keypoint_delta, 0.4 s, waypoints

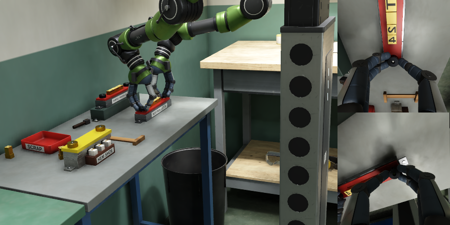R -51 469 1751, 2 100 0, 71 -1 70, 16, tips 0 -17 144, 12 15 146, -12 16 146. L -123 469 1593, 0 100 1, 85 1 -53, 16, tips 0 18 144, 12 -15 146, -12 -17 146. Base. Camera 519, -2 30 95, 100 6 0

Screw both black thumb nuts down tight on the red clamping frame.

R501499502501499523492500476t500507498i500494498m500495498 L498499499477499498524500499t500494498i500505498m500505498 B500500500
